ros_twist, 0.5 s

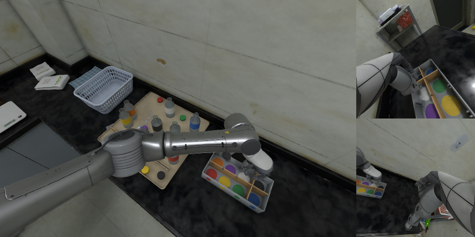R 631 -152 1206, 0 0 -100, 100 0 0, 104, tips 9 -10 133, 25 112 135, 7 113 135, -11 113 131. L 773 75 852, -3 -6 -100, -35 93 -4, 5, tips 16 -36 134, 17 -66 135, 7 -47 77, -11 -44 70. Base. Camera 451 71 1470, 33 50 -80, 81 -58 -3

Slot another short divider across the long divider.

right_twist: {linear: {x: 0.000, y: 0.001, z: 0.000}, angular: {x: 0.00, y: 0.00, z: 0.00}}
right_gripper: {position: 0.104}
right_thumb: {thumb_x: 0.000, thumb_y: 0.000, thumb_z: 0.000}
right_index: {index_x: 0.000, index_y: 0.000, index_z: 0.000}
right_middle: {middle_x: 0.000, middle_y: 0.000, middle_z: 0.000}
right_ring: {ring_x: 0.000, ring_y: 0.000, ring_z: 0.000}
left_twist: {linear: {x: -0.135, y: 0.174, z: 0.082}, angular: {x: -0.01, y: -0.02, z: 0.28}}
left_gripper: {position: 0.004}
left_thumb: {thumb_x: 0.000, thumb_y: 0.000, thumb_z: 0.000}
left_index: {index_x: 0.000, index_y: 0.000, index_z: 0.000}
left_middle: {middle_x: 0.000, middle_y: 0.000, middle_z: 0.002}
left_ring: {ring_x: 0.000, ring_y: 0.000, ring_z: 0.000}
cmd_vel: {linear: {x: 0.000, y: 0.000}, angular: {z: 0.000}}
